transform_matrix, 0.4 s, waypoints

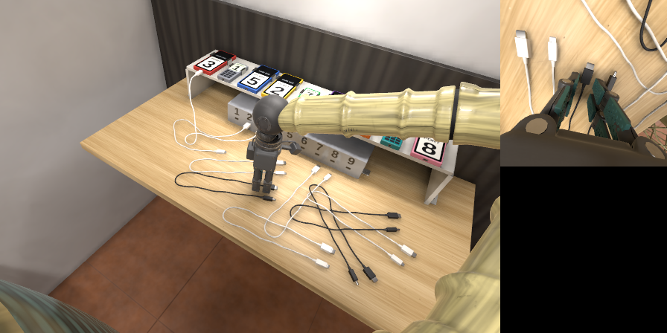R 652 -158 823, 0 0 -100, -100 2 0, 26. Camera 145 -172 1427, 68 7 -73, 16 -98 6
matrix: -0.015 -1.000 -0.005 0.652 -1.000 0.015 0.003 -0.158 -0.003 0.005 -1.000 0.823; gripper: 0.026

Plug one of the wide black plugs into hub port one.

matrix: -0.019 -1.000 0.000 0.652 -1.000 0.019 0.002 -0.158 -0.002 0.000 -1.000 0.814; gripper: 0.016
